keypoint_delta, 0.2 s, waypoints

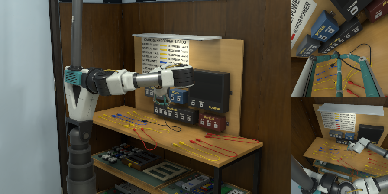R 111 551 2189, 19 70 69, -19 71 -68, 8, tips 0 -13 199, 7 4 199, -8 4 199. Base. Camera 717, 0 23 97, 100 1 0

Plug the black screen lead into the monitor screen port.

R534490483555505467549495481t500500500i494500498m506500498 B500501500
